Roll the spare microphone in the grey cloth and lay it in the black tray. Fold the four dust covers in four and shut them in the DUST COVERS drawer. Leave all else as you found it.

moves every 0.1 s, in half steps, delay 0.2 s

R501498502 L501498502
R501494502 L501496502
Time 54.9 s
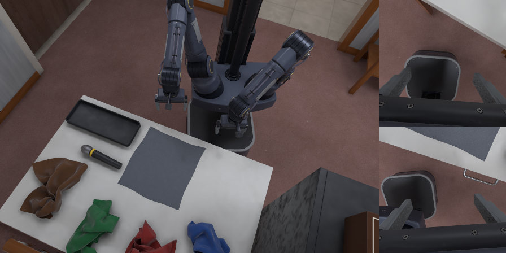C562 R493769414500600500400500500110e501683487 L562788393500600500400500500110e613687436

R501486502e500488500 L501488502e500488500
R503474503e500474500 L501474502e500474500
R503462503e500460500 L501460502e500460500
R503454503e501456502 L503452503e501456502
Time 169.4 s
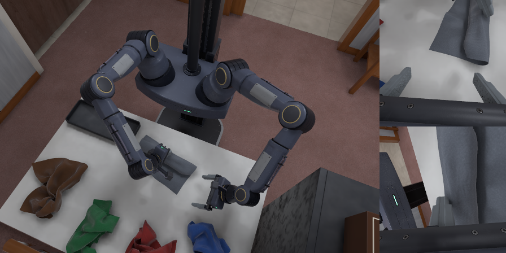C562 R492775362541571558460571442000e432696386 L523775320434571526537500593110e597688358

hold
R499502503
hold
hold
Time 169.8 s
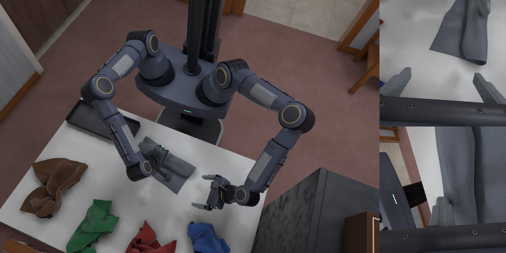C562 R491775361541571558460571442000e432696386 L523775320434571526537500593110e597688358

hold
R500490504
R502478506500498500500
R515480522500486500500
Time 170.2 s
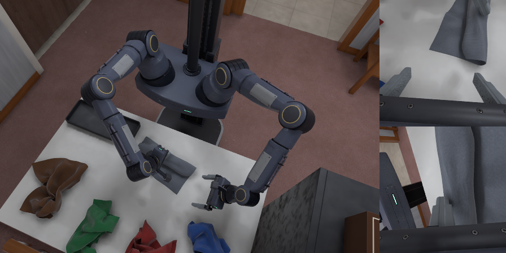C562 R491775361541571558459571442000e432696386 L523775320434571526537500593110e597688358

R527490535500476500500
R523498530500480500500
hold
hold
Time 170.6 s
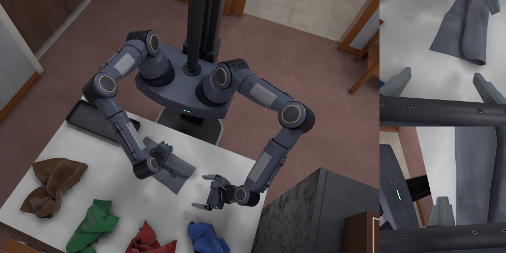C562 R495772365533571562466571438000e435694386 L523775320434571526537500593110e597688358

hold
hold
hold
R507518519
R515534533
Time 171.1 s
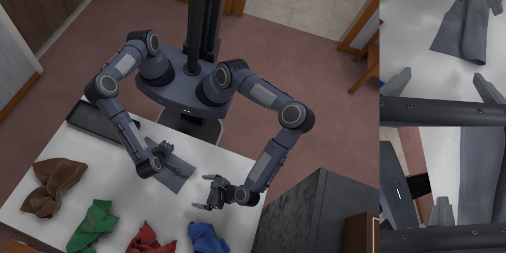C562 R495772366533571562467571437000e435694386 L523775320434571526537500593110e597688358

R517542538
R514538531
R510532524
R507524519
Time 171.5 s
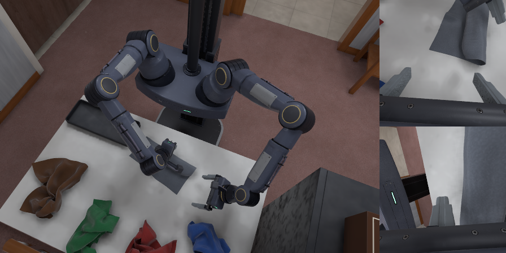C562 R498780372533571563467571438000e435696385 L523775320434571526537500593110e597688358

R503518514
R501512508
R498506501
R496500495
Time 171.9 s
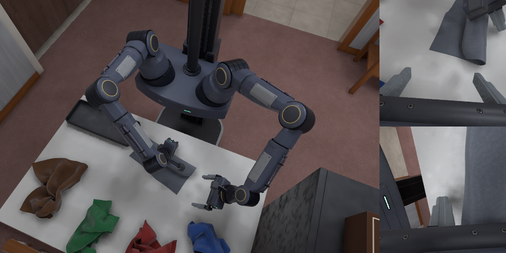C562 R499784374533571562467571438000e435698384 L523775320434571526537500593110e597688358

R491498488
R490498485
R489498483
R489494483
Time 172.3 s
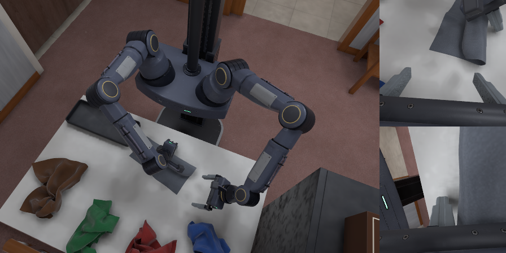C562 R498784372533571562467571438000e436699384 L523775320434571526537500593110e597688358

R488490481
R488488481
R488488481
R487488479
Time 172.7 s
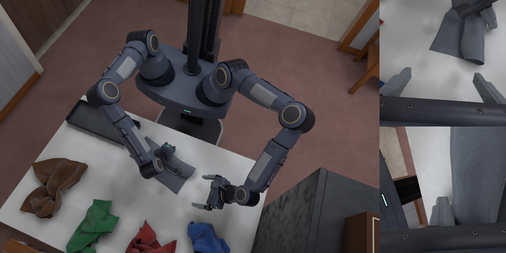C562 R496783368533571562467571438000e436699384 L523775320434571526537500593110e597688358

R487488479
R488488481
R488490481
R489492483
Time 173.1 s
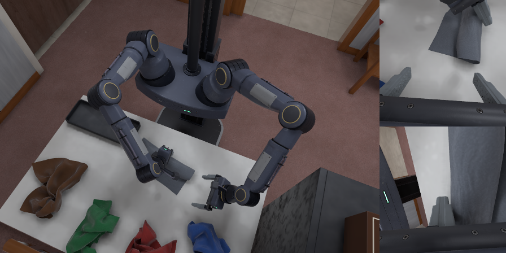C562 R494781363533571562467571438000e437700384 L523775320434571526537500593110e597688358

R489494483
R489492483
R489492483
R490492485
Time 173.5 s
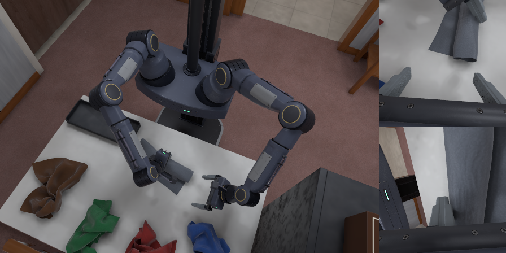C562 R491779359533571562467571438000e438701383 L523775320434571526537500593110e597688358

R490494485
R490494485
R490492485
R490492487
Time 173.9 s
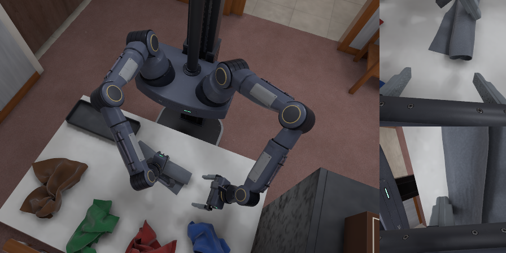C562 R489778355533571562467571438000e439702382 L523775320434571526537500593110e597688358

R490492487
R490492487
R491494488
R492494490
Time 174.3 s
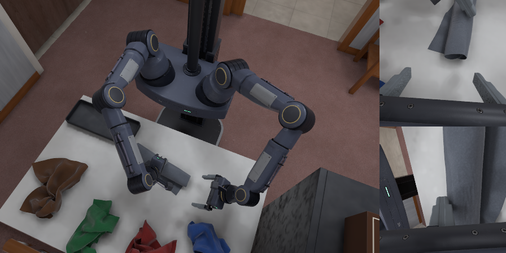C562 R488777352533571562467571438000e440703382 L523775320434571526537500593110e597688358

R492494490
R492494490
R492496490
R494496490
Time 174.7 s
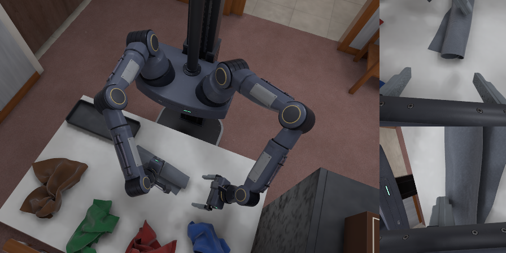C562 R486776349533571562467571438000e442705381 L523775320434571526537500593110e597688358

R494496490
R492498490
R492498490
R492498490
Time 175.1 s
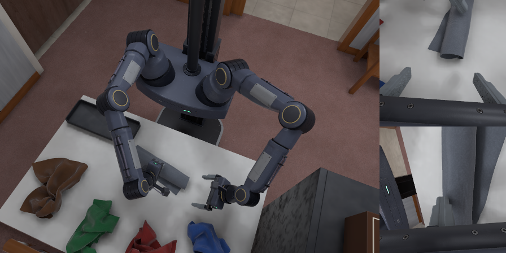C562 R485775347533571562467571438000e443707381 L523775320434571526537500593110e597688358

R492498490
R492500490
hold
R498498501
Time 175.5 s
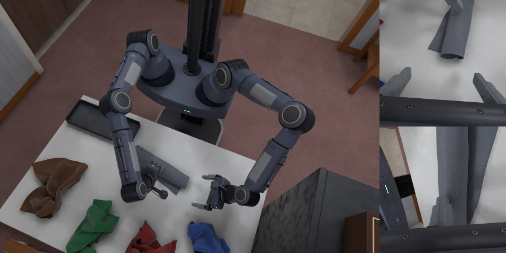C562 R483775344533571562467571438000e445709380 L523775320434571526537500593110e597688358

hold
hold
R495492504488500507515
R492486507477500511529
R488480509471500514500e458422525
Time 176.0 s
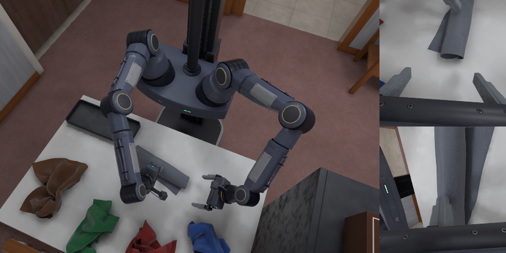C562 R483775344533571562467570437000e445707380 L523775320434571526537500593110e597688358

R487482510472500515540e465430527
R488482509470500516534
R488482509470500516523
R492488507469500514500
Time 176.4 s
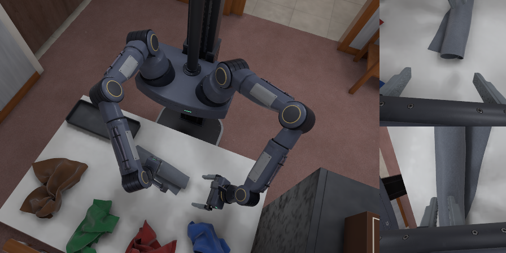C562 R481772345524585547460553425032e437691386 L523775320434571526537500593110e597688358

R498496505469500514504
R502502506468500517500
R502502506468500517504
R500502506468500517500
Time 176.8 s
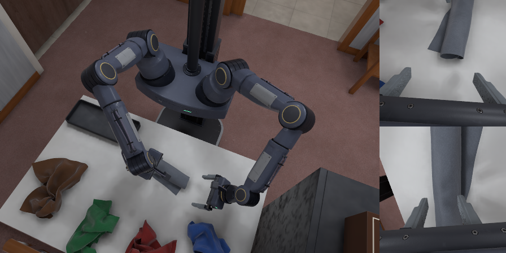C562 R480771346515595527456530416052e436678392 L523775320434571526537500593110e597688358

R500500504468500517504
R500500506468500517500
R500498506468500517504
R500498506468500517500
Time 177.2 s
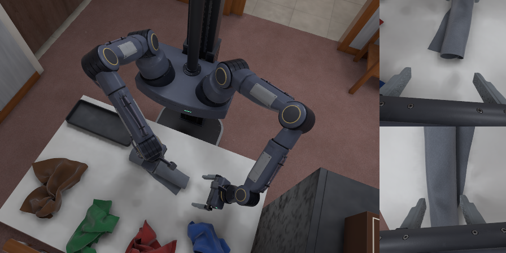C562 R481771347502600504453505412060e441668397 L523775320434571526537500593110e597688358

R501500504470500516500
R501510504480500510500
R500522504
R497530503
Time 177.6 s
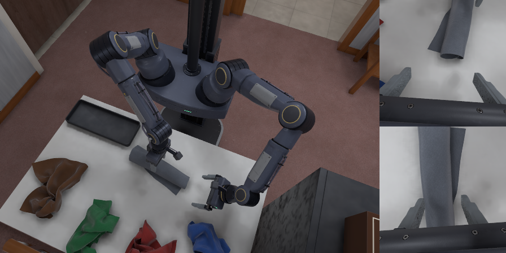C562 R481772347491598483454480413064e449661401 L523775320434571526537500593110e597688358

R499530503
R501526502
R498524501500500500497
R498524501
